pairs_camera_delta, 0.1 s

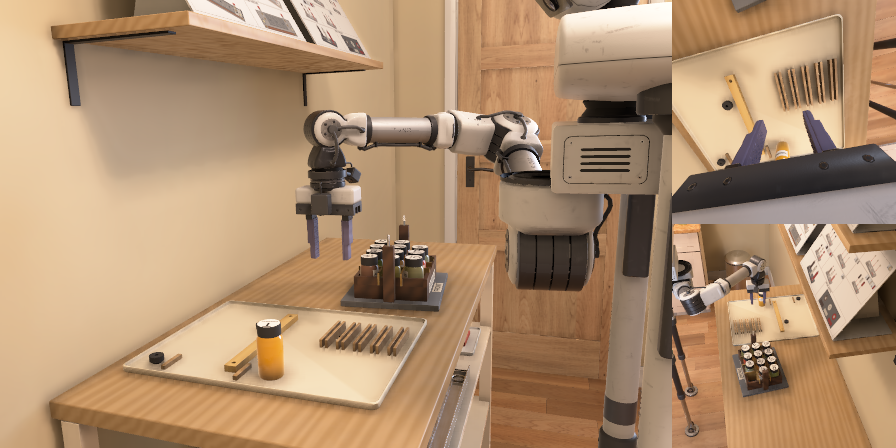R -10 52 1042, 4 98 19, 94 3 -35, 52. Base. Camera 422, -4 -98 -19

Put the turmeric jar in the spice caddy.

position x=-31 y=+14 z=-44 rotation rx=+0.2 ry=+6.9 rz=+1.3 | base forward=+0 left=+0 turn_left=+0.0
